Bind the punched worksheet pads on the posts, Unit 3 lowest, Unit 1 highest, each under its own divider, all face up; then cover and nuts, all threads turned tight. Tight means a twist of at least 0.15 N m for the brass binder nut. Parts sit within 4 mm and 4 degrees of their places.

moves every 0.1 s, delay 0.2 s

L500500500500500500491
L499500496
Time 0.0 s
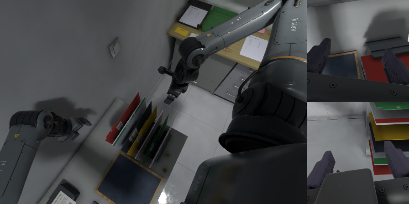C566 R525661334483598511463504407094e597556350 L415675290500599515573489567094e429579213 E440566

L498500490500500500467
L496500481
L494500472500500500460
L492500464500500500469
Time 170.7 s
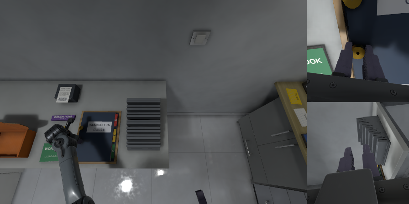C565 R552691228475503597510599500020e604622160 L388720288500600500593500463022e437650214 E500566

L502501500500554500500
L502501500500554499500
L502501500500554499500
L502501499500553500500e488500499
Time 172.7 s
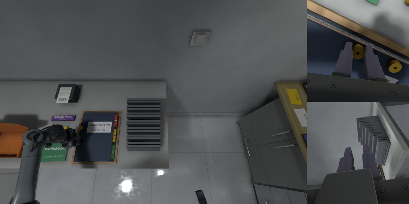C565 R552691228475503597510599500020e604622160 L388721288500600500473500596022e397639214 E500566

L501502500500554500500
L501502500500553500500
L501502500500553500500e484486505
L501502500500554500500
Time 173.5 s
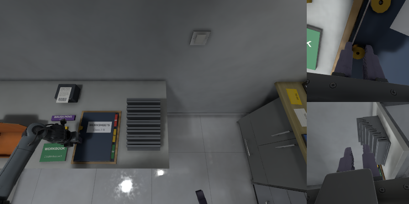C565 R552691228475503597510599500020e604622160 L388720288500600500600500509022e379626218 E500566

hold
hold
L501502500500499500510
L501502500500499500508
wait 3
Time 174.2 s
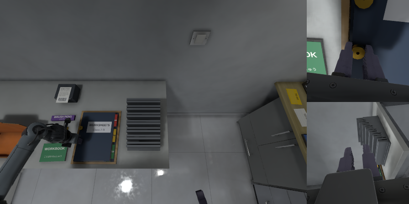C565 R552691228475503597510599500020e605621160 L388720288500600500600500491022e378624219 E500566

hold
L500499502501487500500
L501499501501466500500
L501500500500451500500
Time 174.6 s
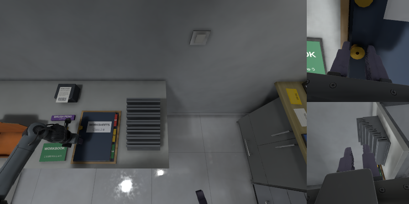C565 R552691228475503597510599500020e604621160 L388721287500600499600500491030e378624219 E500566

L500500501500446500500e517515494
L500500501500446500500
L500500499500446500500
L499500500500446500500e519516495
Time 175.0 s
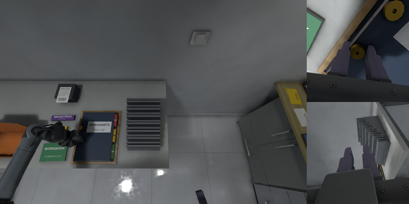C565 R552691228475503597510599500020e604621160 L388721288500600500584500554030e383629217 E500566

L500500500500446500500
L501500500499446500500
L500500500499446500500e524515498
L500500501500447501500
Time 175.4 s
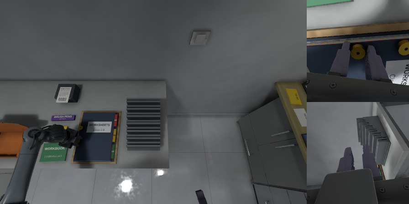C565 R552691228475503597510599500020e604621160 L388721288501600501516499599030e391636214 E500566

L500501499500447501500
L500500500500446500500e530514499
L500500500500446500500
L501500501500446500500
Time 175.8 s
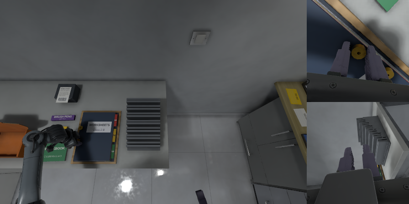C565 R552691228475503597510599500020e604621160 L388721288500600500438500579030e402642213 E500566

L500500500500446500500
L500500500500447500500
L500500500499447501500
L500500501500447501500
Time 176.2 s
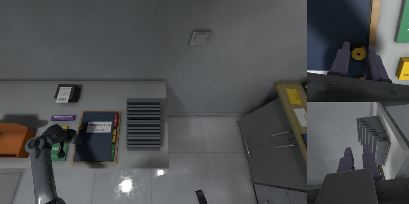C565 R552691228475503597510599500020e604621160 L388721288501600500401500517030e416647213 E500566

L500500501500447500500
L499500499500447500500
L500500500500447501500
L500500500500447501500
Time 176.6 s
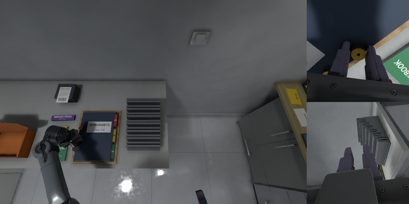C565 R552691228475503597510599500020e604621160 L388721287501600500428500431030e427650213 E500566

L500500501500446501500
L500500501500446500500
L500500500500447500500
L500500500500447501500
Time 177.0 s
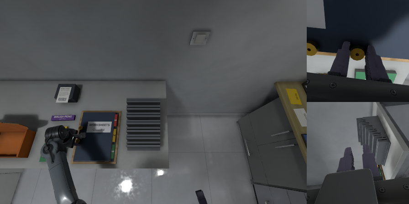C565 R552691228475503597510599500020e604621160 L388721288500600500502500400030e433650212 E500566

L499500500500447501500
L499499500500446500500
L500500500500446500500
L500500500500447500500
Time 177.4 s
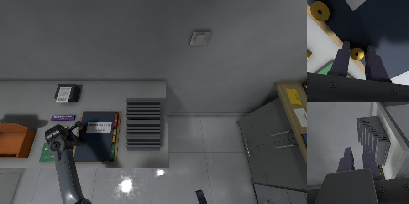C565 R552691228475503597510599500020e604621160 L388721288500600500575500434030e436650213 E500566

L500500500500447500500e501499506
L500500500499446500500
L499500500499446501500
L500500501500459501500
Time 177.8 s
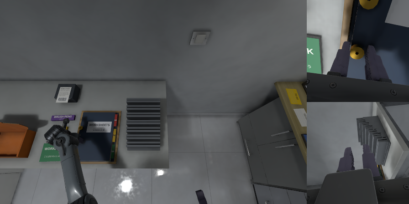C565 R552691228475503597510599500020e604621160 L388721288501600501599499511030e439650216 E500566

L501500500500481500500
hold
hold
L499500500500501500470
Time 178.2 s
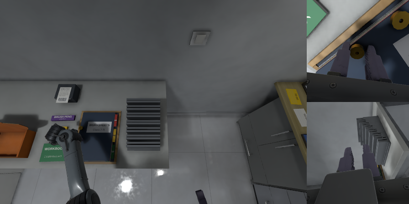C565 R552691228475503597510599500020e604622160 L388721288500600501577500564030e440650220 E500566

hold
hold
hold
hold
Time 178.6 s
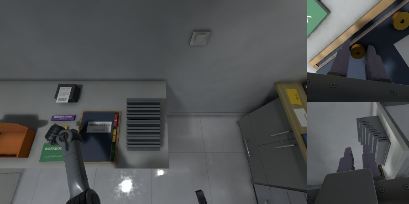C565 R552691228475503597510599500020e604622160 L388721288500600500576500564030e439650220 E500566

hold
L501500500500512500500
L501500500500535500500
L501500500500550500500
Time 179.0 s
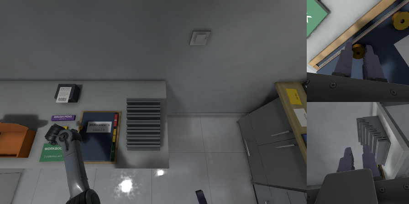C565 R552691228475503597510599500020e604622160 L388721288500600500577500564022e439650220 E500566

L501500500500553500500
L501500500500554500500
L501500500500554500500
L501500501500554500500
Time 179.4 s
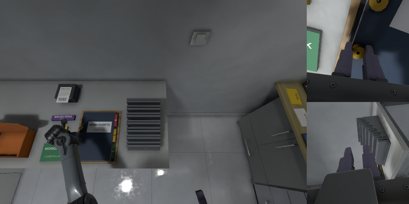C565 R552691228475503597510599500020e604622160 L388721287500600500600500504022e438650216 E500566

L502500500500554500500
L502500500500554500500
L502500500500554500500
L502500500500554500500
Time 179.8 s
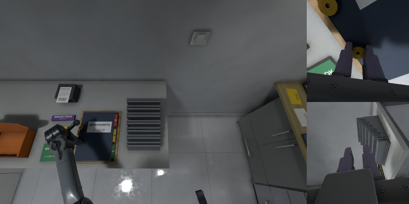C565 R552691228475503597510599500020e604621160 L387721288500600500577500437022e436650213 E500566

L502501500500554500500e488500498
L502501500500554500500
L502501499500554500500
L502501499500553500500
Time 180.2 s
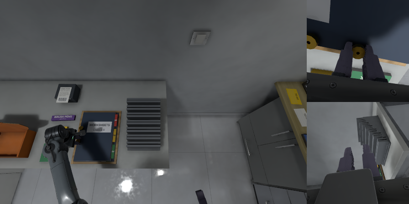C565 R552691228475503597510599500020e604622160 L387721288500600500495500400022e432650212 E500566

L502501499500554500500
L502501499500554500500e479496502
L502501499500554500500
L502501499500554500500
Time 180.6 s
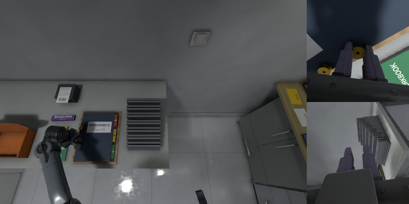C565 R552691228475503597510599500020e605621160 L387721288500600500423500437022e426650212 E500566

L502501499500553500500
L501501499500553500500
L501501499500554500500
L501501499500554500500
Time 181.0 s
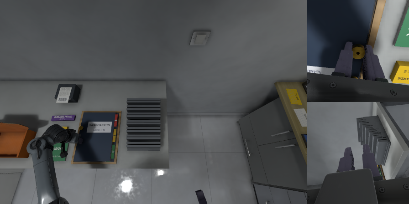C565 R552691228475503597510599500020e604622160 L388721288500600500400500505022e415647213 E500566

L501501499500553500500
L501501499500553500500
L501501499500554500500e475486501
L500501499500554500500
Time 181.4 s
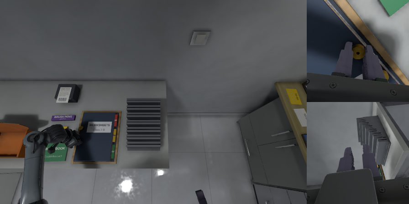C565 R552691228475503597510599500020e604622160 L388721288500600500444500583022e400641214 E500566

L500501499500553500500
L500501499500553500500e480486504
L500501500500554500500
L500501500500554500500
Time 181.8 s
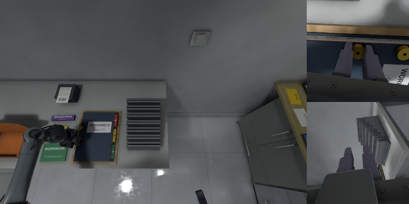C565 R552691228475503597510599500020e604622160 L388721288500600500524500597022e389635215 E500566

L500501500500554500500e485486506
L501501500500553500500
L501501500500553500500
L501501500500541500500
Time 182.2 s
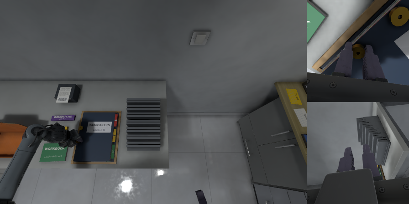C565 R552691228475503597510599500020e604621160 L388721288500600500588500548022e381628217 E500566

L501501500500520500500
hold
hold
L501501500500499500510
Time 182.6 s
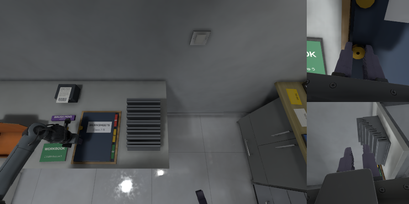C565 R552691228475503597510599500020e604622160 L388721287500600500600500491022e377623219 E500566

L501501500500499500508
hold
hold
L501500502500495500500
L500499503500476500500e508508496
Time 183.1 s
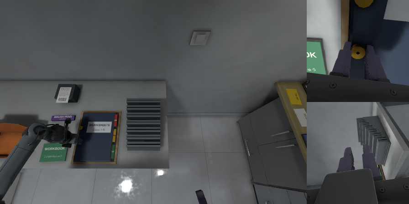C565 R552691228475503597510599500020e604621160 L388721287500600500600500491026e377623219 E500566

L500499502501456500500
L501500499500448500500
L500500500500447500500e515515494
L499500501500446501500
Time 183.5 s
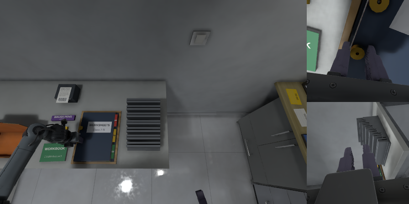C565 R552691228475503597510599500020e604622160 L388721288500600500597500526030e380626218 E500566

L500500500500446500500
L500500500500446500500e520516495
L500500500499446500500
L501500500500446500500
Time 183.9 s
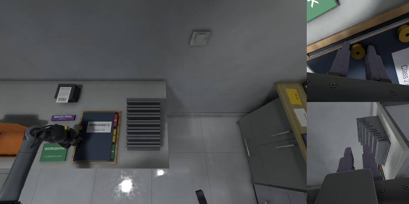C565 R552691228475503597510599500020e604621160 L388721288500600500546499589030e386632215 E500566

L500500501500446501500e525515497
L500500500500446500500
L501500500500447500500
L500500500500447500500
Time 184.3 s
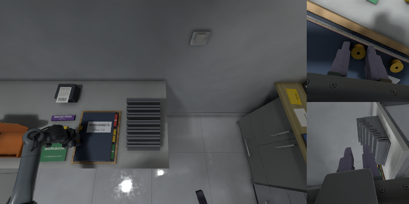C565 R552691228475503597510599500020e604621160 L388721288500600500475500597030e397639214 E500566

L500500501500446500500e533513500
L500500500499446500500
L501501500499446500500
L500500501500446501500
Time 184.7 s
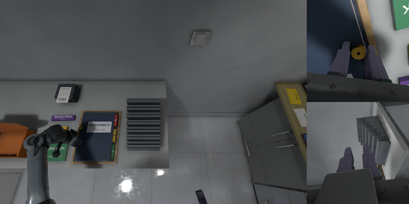C565 R552691228475503597510599500020e604621160 L388721288500600501407500537030e410645213 E500566

L500499500500447501500
L500500500500447501500
L500500500500447501500
L499500500500447500500
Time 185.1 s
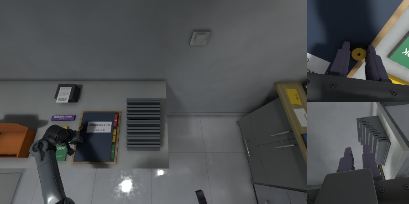C565 R552691228475503597510599500020e604622160 L388721288500600500410500456030e423649213 E500566

L500500500500447500500
L500500500500447501500
L500500500500447501500
L499500500500447501500
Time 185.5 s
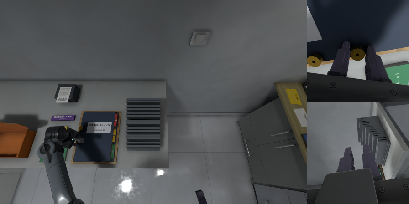C565 R552691228475503597510599500020e604622160 L388721288501600500472500404030e431650212 E500566

L500500501500446500500
L500500501500446500500
L500500500500447501500
L500500500500447501500
